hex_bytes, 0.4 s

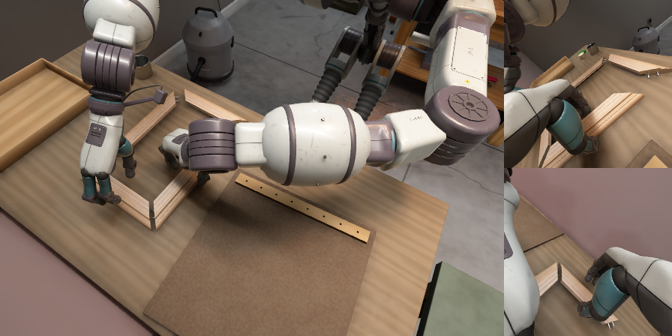R -274 583 348, -2 100 -3, -32 -3 -95, 49, tips 21 24 153, 30 93 154, 6 94 154. L -131 611 408, -3 100 2, 74 4 -67, 58, tips 22 -19 153, 30 -97 154, 6 -97 154. Base. Camera 640, 3 83 56, 100 -3 0

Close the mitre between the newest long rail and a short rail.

7E86EE8238118283F19108047B480980082D80A80080080076F8776D68057FB567835800800800800800800800800800800800800
